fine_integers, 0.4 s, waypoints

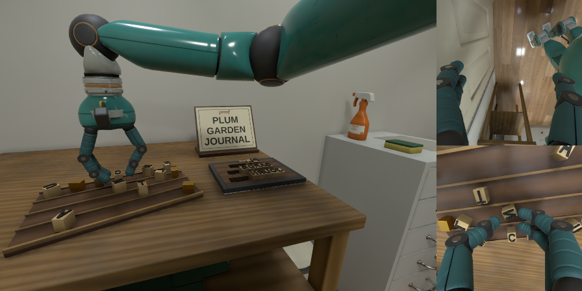R 554 -174 50, 1 0 -100, 33 94 0, 26, tips 0 -22 146, 12 21 147, -12 21 146. L 194 339 275, 1 0 -100, -50 -87 -1, 126, tips 0 75 145, 12 -74 147, -12 -74 147. Base. Head -46 16. Camera 169 -67 201, 67 -69 -27, -72 -70 0
55440,-17366,5047,5297,30896,-11,2573,0,-2197,14579,1152,2111,14688,-1151,2062,14641,19354,33907,27516,-30278,8137,-93,12610,0,7515,14544,1152,-7407,14654,-1151,-7407,14654,0,0,0,-7995,2762

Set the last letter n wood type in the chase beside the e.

55439,-17351,3502,5287,30834,-62,2544,0,-2155,14579,1152,2178,14683,-1152,2037,14689,19353,33909,27519,-30277,8138,-93,12610,0,7515,14544,1152,-7408,14653,-1151,-7408,14653,-4,-6,0,-7992,2762
